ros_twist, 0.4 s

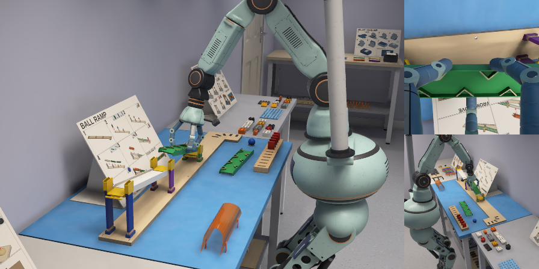R 438 141 109, 14 26 -95, 50 81 30, 66, tips 0 -39 146, 34 18 146, -40 23 147. Base. Camera -109 1710 679, 28 -91 -30, -95 -30 2

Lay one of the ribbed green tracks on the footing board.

twist: {linear: {x: -0.003, y: 0.001, z: -0.047}, angular: {x: -0.09, y: -0.01, z: 0.00}}
gripper: {position: 0.051}
thumb: {thumb_x: 0.000, thumb_y: 0.000, thumb_z: 0.000}
index: {index_x: 0.000, index_y: 0.000, index_z: 0.000}
middle: {middle_x: 0.000, middle_y: 0.000, middle_z: 0.000}
cmd_vel: {linear: {x: 0.000, y: 0.000}, angular: {z: 0.000}}
